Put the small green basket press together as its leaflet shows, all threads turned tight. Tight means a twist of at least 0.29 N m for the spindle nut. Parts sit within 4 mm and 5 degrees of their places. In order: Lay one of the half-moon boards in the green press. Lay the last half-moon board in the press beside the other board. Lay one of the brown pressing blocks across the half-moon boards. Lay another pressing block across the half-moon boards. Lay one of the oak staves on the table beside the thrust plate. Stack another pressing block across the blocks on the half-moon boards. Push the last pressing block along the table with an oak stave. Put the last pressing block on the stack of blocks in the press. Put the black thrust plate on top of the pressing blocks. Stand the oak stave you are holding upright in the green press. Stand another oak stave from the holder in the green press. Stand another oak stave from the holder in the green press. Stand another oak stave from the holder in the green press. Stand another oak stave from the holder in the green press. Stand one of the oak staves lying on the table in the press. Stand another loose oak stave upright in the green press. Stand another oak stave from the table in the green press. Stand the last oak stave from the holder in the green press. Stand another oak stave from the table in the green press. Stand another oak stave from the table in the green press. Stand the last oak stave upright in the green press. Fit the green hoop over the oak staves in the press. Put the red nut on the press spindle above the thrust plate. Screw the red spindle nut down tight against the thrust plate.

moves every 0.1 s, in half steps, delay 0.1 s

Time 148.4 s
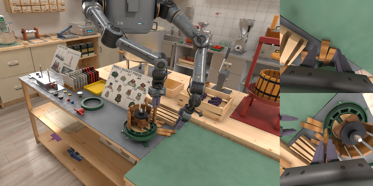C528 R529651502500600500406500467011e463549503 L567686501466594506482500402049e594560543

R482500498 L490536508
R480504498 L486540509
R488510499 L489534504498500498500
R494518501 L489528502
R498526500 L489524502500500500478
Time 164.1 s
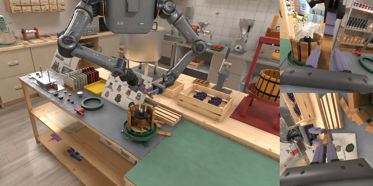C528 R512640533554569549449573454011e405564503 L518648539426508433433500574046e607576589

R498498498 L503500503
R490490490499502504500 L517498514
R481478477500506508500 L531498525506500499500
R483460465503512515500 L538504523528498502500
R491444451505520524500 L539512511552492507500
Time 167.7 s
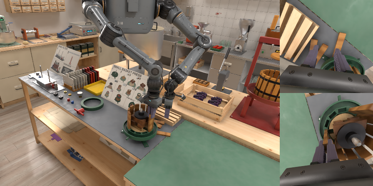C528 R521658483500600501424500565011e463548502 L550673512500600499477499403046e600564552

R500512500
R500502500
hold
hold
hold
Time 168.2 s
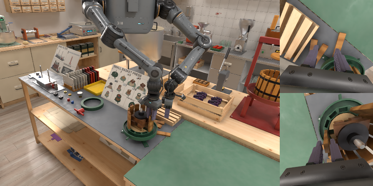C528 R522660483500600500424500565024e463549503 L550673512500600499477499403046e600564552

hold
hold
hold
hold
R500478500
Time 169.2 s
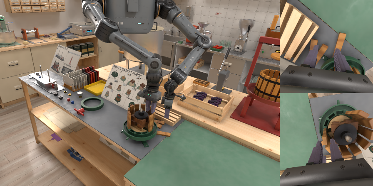C528 R519646484501600500418501558024e457541497 L550675511501600500477501403046e599564552

R411474515502456502500 L464556431506500501500
R419480515502466500500 L469550436504500499500
R453490510502482500500 L482528463
R485498505500494500500 L494508488500500500500
hold
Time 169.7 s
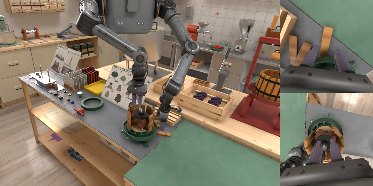C528 R500641486500600500405500531024e438532489 L542686496500600504477504403049e578571540

hold
L498500500
hold
hold
L501532504496500499500
L500564508492500500500
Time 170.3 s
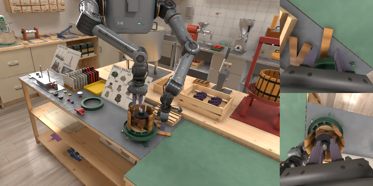C528 R500641486500600499405500531024e438532489 L543686496500600504477504403049e579571540

L500564510
L501546504
L500524498
hold
hold
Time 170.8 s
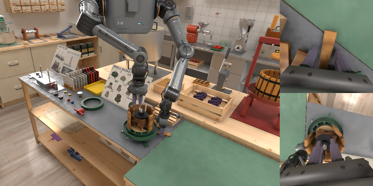C528 R500641486500600499405500531024e438532489 L543699498500600500477500403049e571577542

L502500498500500500460
L500500498500500500460
L500500500500500500460
L500500500
L500500500500500500464
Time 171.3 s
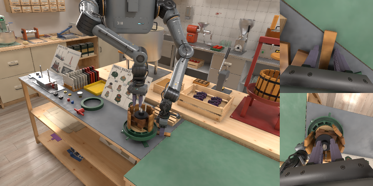C528 R500641486500600499405500531024e438532489 L543699498500600500477500403036e571577542

hold
hold
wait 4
R523490517498500489506e498492498 L511494496
R546482535495500478500e486494497 L526488494e519486496
R560474544489500467500 L552488487e524482495
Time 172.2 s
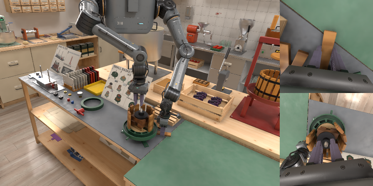C528 R505639490508600498405509531024e436531489 L546698497500600500477500403029e573576542

R567468548485500456500 L567492484
R568466546483500447500 L561488485
R564470543482500445500 L539476490
R557478539482500451500 L513444499504500511500
R551486538485500456500e469542511 L496414507507502522500
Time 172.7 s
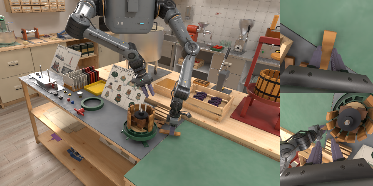C528 R521631502548586484418550526030e425536489 L558693494499600501477500403029e579572542

R548500533489500465500 L487398513513504536500
R539514529492500474500 L475392519516506549500
R523512517495500485500 L470388524518506559500
L467388529520506566500
R498502498 L465402527519506562500
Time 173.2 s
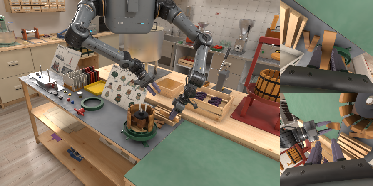C528 R531632509567571478433571522030e421547492 L552661500452587515472501404029e600559549

L470424526515504553500
L482458518509502533500
L494486507
R500500500
hold
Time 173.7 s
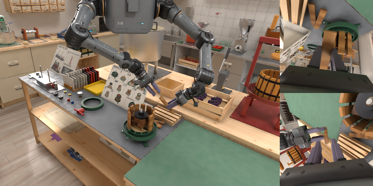C528 R531632509567571478433571522030e421547492 L548650503433571521470500405029e602558550

R504504501
R520520494498498498500
R535536489498498498480
R537536492
R528526492
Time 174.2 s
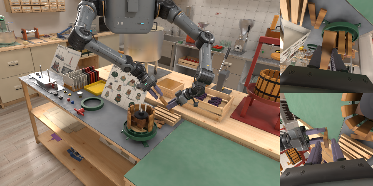C528 R537638507568570478433571521030e427552494 L548651503433571522470500405029e602558549

R513516495
hold
hold
R500498500500498500494
R500498500500498500494
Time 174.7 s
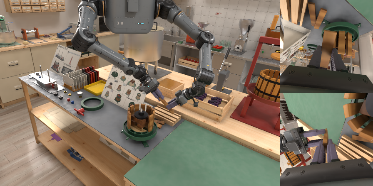C528 R539640507568570478433571521011e429553495 L548651503433571521470500405029e602558549

R500500500500500500495
hold
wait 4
L500500500500500500517
hold
hold
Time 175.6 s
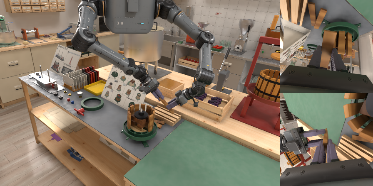C528 R539640506568570479433571521011e429553494 L548651503433571521470500405030e602558550

hold
hold
hold
R494502501 L505494497
R482504500 L515484495
R476504487 L524478493500502498500
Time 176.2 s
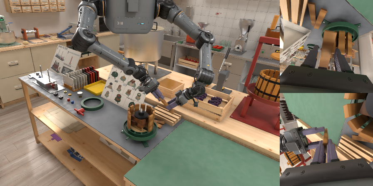C528 R538641507568570479433571521011e428553494 L548650503433571521470500405046e602558549

R484498464e485484493 L528478492497504493500
R492498437511508507500e498478491 L524492493495508487503
R496502417529524519500e514476491 L512514501496512481500
R490506416541538530500e536478494 L496542507496516472500
R484508427543544536500e556484498 L486566515493520466500
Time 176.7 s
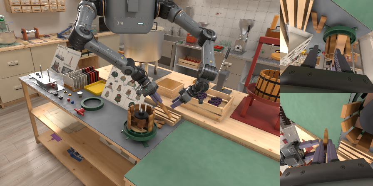C528 R534641491559579482431561539011e429548492 L554649502444579524463502407049e602554547

R478512442540550540500e571490504 L479580520492522463500
R472516451536554541500e586494511 L475586521492522461500
R464518459532554542500 L473586521493520466500
R453522465526550541500 L471586520496518470500
R441526479517542535500 L471582520497516477500
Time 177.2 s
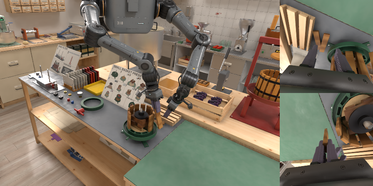C528 R528645477522597493445519581011e446546495 L548669507475593527448511415049e591560541

R430530491510532527500 L474570517498512483500
R443524498506520518500 L483548511498506489500
R473512500 L493520503
R498502500500502502500 L502504500498500498500
R502500500
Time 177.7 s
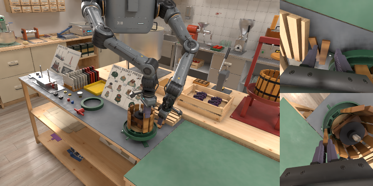C528 R514651474500600500466500594011e452549498 L543685510491596527442517420049e577568538

hold
hold
R498504510500500498500 L499516506498500498500
R496508520 L497532514495500495500
R494514517 L495536515497500495500
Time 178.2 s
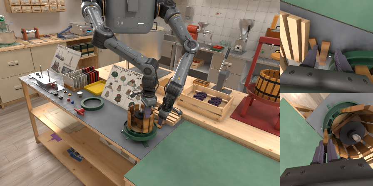C528 R514651476501600500466501594011e451550498 L543688511493596526443517420049e576570539

R500516508500500498500 L498532510
R502520502 L499528506
R500524502 L498524508
R500528502 L499522506
R500526500 L499518504
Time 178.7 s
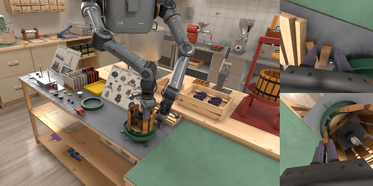C528 R513656478502600500466501594011e451552499 L542695514494597525443517420049e572574540

R500516500
L502502500
hold
R498500500500500500513 L500500500500500500460
L500500500500500500460
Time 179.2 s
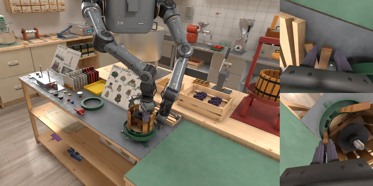C528 R513660478502600500466501594011e452554501 L542698514494597525443517420049e570575540

L500500500500500500460
hold
L498500500500500500460
L500500500500500500470
hold
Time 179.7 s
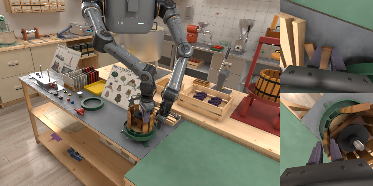C528 R513660478502600500466501594024e452554500 L542698514494597525443517420029e570575540

hold
hold
hold
hold
hold
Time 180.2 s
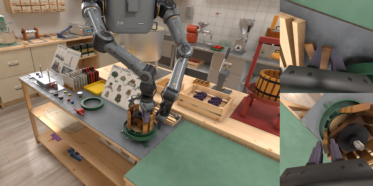C528 R513660478502600500466501594024e452554500 L542698514494597525443517420029e570575540

hold
hold
hold
hold
R500482500 L500480500e522484495
R502464500502502500506 L499460506500498500500
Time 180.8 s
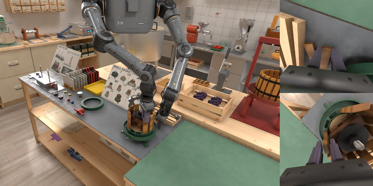C528 R513660478502600500466501594024e452554500 L542698514494597525443517420029e570575540

R506444499505512495500 L498456526495488505500
R510434508510522490500e468472477 L496464554492474510500
R519436517520536484500 L496464573487452522500
R528442523529548480500 L496456573483436531500
R533452526535556481500 L502448556482428537500
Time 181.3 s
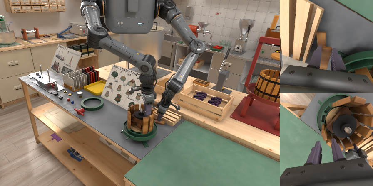C528 R516643480512599510487492599030e442549495 L541686527478597512467505406029e601569560

R533462526539556482500 L504442530483428539500
R534468524543556483500 L515436499486430544500
R534472524546554486500 L523434472486430546500e549458591
R537476527547552490500 L535432444485432548500
R539480529549548492500 L541432425487436550500
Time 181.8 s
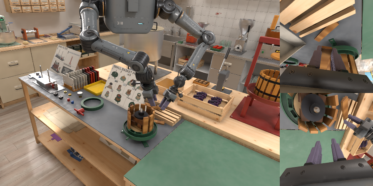C528 R525634486536588532530457585030e437555496 L544670530450583477529491405029e617561586

R539492527546542494500 L542448415488450544500
R536504524540534497500 L535468416491464533500
R521506515525518497500 L520486447494480517500
L508496483497494505500
R500500500500500500500
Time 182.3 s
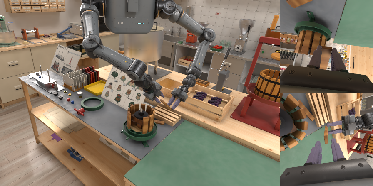C528 R534632493553571547552429548030e440562501 L553658511441561447567500425029e619559593

L500502500500500500500
R502502500
R514518511500500502500
R526534520499500504480
R528536523498500502500
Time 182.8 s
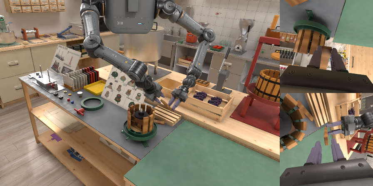C528 R535634494552571547553430548030e442563502 L553658510441560446567500426029e619559593

R521528517
R508516508
hold
hold
R502500502500500500494
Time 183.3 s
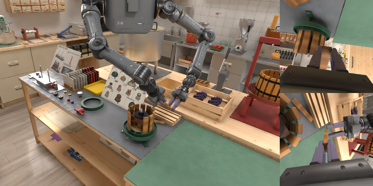C528 R540640498552572547554430548012e446565504 L554658511441561446567500426029e619559593

R502500502500500500494
R502500500500498500494 L498498500
hold
hold
R502502502
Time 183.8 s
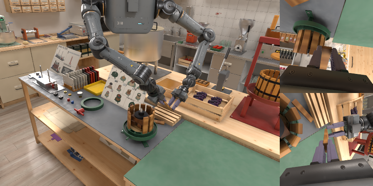C528 R540640498551572547554430548011e447564504 L554658511441560446568500426029e619559593

hold
L498498500500502500517
hold
hold
L498498500500502502500
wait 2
R497500497498500500500
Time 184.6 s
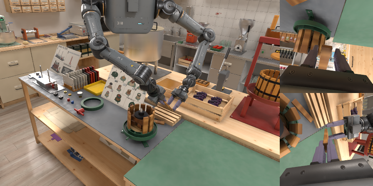C528 R540640498551572547553430548011e447564504 L553658511441560446567500426046e619559593

R484498488496498501500 L507494506
R470492477491496502500 L515486514500500498500
R456466466482490506500 L522482521500504492500
R441438460473482510500e443454461 L521482527501508486503
R432418454464476514500e440420448 L511494525501512478500
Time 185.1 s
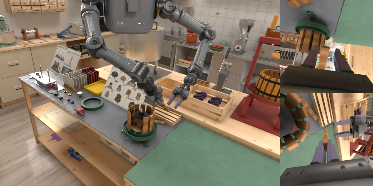C528 R534637493548577543553436556011e441563501 L556655514442562447566498425046e621555596

R428412455461470518500e453386444 L499508522500518471500
R424410456458464523500e473356449 L485522519502524464500
R422414456457460529500e492346463 L479534520503530458500
R425438461460462530500e504370482 L471540520506534456500
R438466468470466526500e512414492 L471542520508536455500
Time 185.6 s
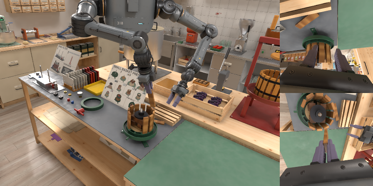C528 R514613481522596519539474588011e430530488 L555659520454579459547482414049e622553593

R452504475477474521500e515466497 L467544519512538456500
R467538480482480516500 L465546519513538458500
R482576490489486512500 L461550520515540460500
R493604496494494507500 L456554521517540463500e437548414
R500618500 L452556520517538469500
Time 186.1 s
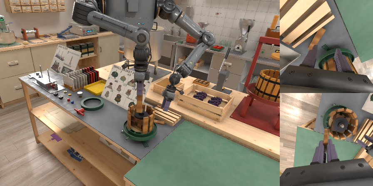C528 R502618474501600501519499598011e434523488 L546672525479596481504482402049e613564577

R500620500498498500500 L452558520518534473500
R500610500e525562516 L454552521515528479500
R502592500e525550516 L462540516512520484500
R502554500 L481522510506510491500
L493506505503504497500
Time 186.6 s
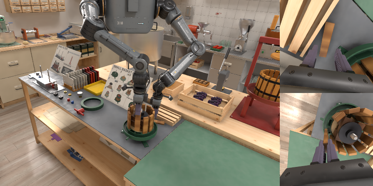C528 R502648474500600500517500598011e442540492 L533686530499600499472499404049e593576559

R502500498
hold
L502504500500498500493
R505500507500502500500 L502518500
R509502514 L502534500500500502500
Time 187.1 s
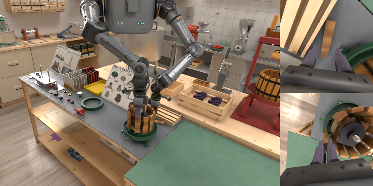C528 R502651474500600499518501598011e442541492 L533688531500600500471500404049e591578558

R510508512 L502538502
R506514508 L502536500
R502520502 L500532498
R500524500500500498500 L500526500498500500485
R500526500 L500522502
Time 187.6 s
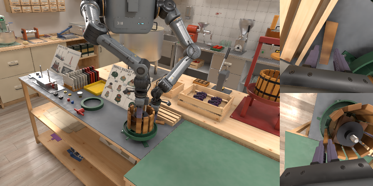C528 R504654477500600500518500598011e444545494 L533697531500600500470500404035e587581559

R500526500 L500518500
R500518500 L500520500
hold
hold
R500498500500500500513 L500518502502500500472
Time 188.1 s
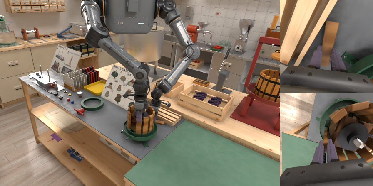C528 R504659477501600500518500598011e445547495 L533698531500600499470499405028e587581559

hold
hold
hold
hold
hold
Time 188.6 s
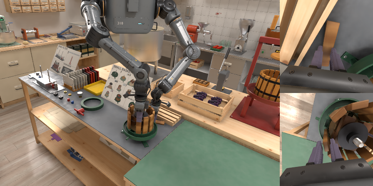C528 R504659477501600500518500598024e446547495 L533698531499600499470499405021e587581559

hold
L496500499500500502506
hold
hold
hold
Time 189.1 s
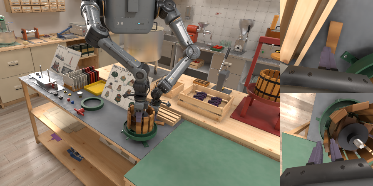C528 R504659476501600500518500598024e445547495 L533698531499600499470499405000e587581559

hold
hold
R500490500 L500486500500500500540
R500478500 L500472500500500498540
R500468500 L498464491500498498532
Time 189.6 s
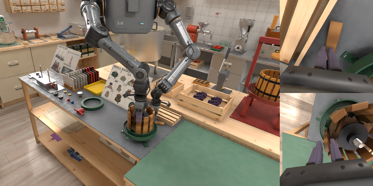C528 R504658477501600500518500598024e445547495 L533697531499600499470499405016e588581559

R500464500 L496462489
R500468500 L498470489
R500476500 L498482489
R500488500 L497492495
hold
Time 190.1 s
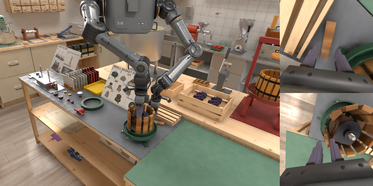C528 R504649477501600500518500598024e442542492 L532688529500600499471500404048e590578558

hold
hold
hold
L500532500
L502560502500498498500
L499560504
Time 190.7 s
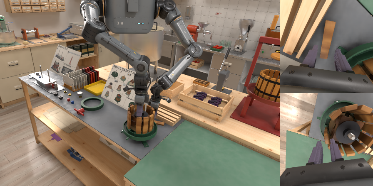C528 R504649476501600500518500598024e442541492 L532693529500600500471500404048e587581558

L500542500
L502522498
hold
L500502500
L500500500500500500460
